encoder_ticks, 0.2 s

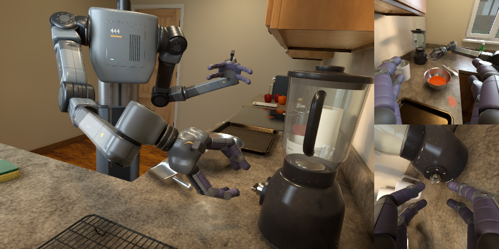R joints 42 -5 -15 47 -116 62 -104, 796 164 102, 25 84 -49, 34 -55 -76, 48, tips 22 -34 176, 22 33 176, -22 33 176, -22 -33 176. L joints -35 -5 76 131 -62 92 -157, 288 426 321, 85 -51 -13, -51 -86 2, 151, tips 22 88 176, 22 -88 176, -22 -88 176, -22 88 176. Torso joints 760. Camera 1263 -164 372, -89 37 -25, 37 93 7
2527,1993,1874,2581,730,2759,866,48,22,-34,176,22,33,176,-22,33,176,-22,-33,176,1650,1992,2910,3534,1345,3097,263,151,22,88,176,22,-88,176,-22,-88,176,-22,88,176,760

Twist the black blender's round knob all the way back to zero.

2529,1988,1871,2573,727,2751,873,48,22,-34,176,22,34,176,-22,34,176,-22,-34,176,1650,1992,2910,3534,1346,3098,263,151,22,88,176,22,-88,176,-22,-88,176,-22,88,176,760
